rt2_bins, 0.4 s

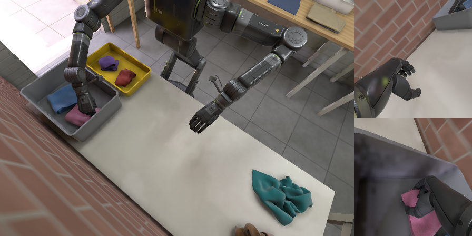R 589 -78 22, -4 -5 -100, 61 79 -6, 31, tips 15 16 124, 14 81 125, 6 43 75, -10 40 66, -21 39 59. L 364 421 172, 19 -6 -98, -94 29 -20, 50, tips 15 -15 124, 21 -79 125, 4 -80 126, -13 -79 121, -27 -82 109. Base. Camera 706 493 892, -38 -20 -90, -60 80 7

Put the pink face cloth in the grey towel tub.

0 125 127 128 127 129 145 192 128 131 128 128 123 128 128 128 128 128 128 128 128 128 128 128 128 128 128 128 128 123 128 128 128 128 128 128 128 128 128 128 128 128 128 128 128 128 128 128
